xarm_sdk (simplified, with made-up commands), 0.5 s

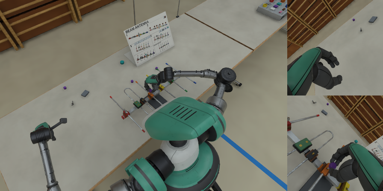R 489 -202 165, -1 1 -100, 96 27 -1, 12, tips 15 33 124, 24 60 125, 6 59 125, -10 42 56, -22 42 51. L 569 412 238, 0 -1 -100, -100 -2 0, 28, tips 15 -25 124, 23 -68 126, 6 -69 125, -10 -40 66, -21 -39 59. Base. Camera -65 325 1157, 45 -38 -81, -66 -75 -2
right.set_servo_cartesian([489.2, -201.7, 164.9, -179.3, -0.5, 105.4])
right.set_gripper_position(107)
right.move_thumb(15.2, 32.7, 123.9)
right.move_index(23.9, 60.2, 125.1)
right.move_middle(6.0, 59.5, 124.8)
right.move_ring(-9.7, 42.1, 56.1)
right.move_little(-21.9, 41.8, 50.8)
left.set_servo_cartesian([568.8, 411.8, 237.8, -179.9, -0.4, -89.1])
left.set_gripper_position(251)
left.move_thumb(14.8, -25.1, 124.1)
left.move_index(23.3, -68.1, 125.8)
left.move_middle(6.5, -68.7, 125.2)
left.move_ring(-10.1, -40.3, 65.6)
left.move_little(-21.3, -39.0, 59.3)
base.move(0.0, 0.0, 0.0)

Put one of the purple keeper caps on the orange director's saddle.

right.set_servo_cartesian([487.4, -202.5, 139.1, -179.2, -0.5, 105.4])
right.set_gripper_position(0)
right.move_thumb(16.1, 43.1, 120.7)
right.move_index(23.0, 55.7, 123.7)
right.move_middle(5.9, 54.8, 122.9)
right.move_ring(-10.6, 41.9, 55.8)
right.move_little(-21.6, 41.8, 50.7)
left.set_servo_cartesian([568.9, 411.8, 237.6, -179.9, -0.4, -89.1])
left.move_thumb(14.7, -25.2, 124.1)
left.move_middle(6.7, -68.8, 125.5)
left.move_ring(-10.2, -40.1, 65.5)
left.move_little(-21.0, -39.0, 59.3)
base.move(0.1, 0.0, 0.0)
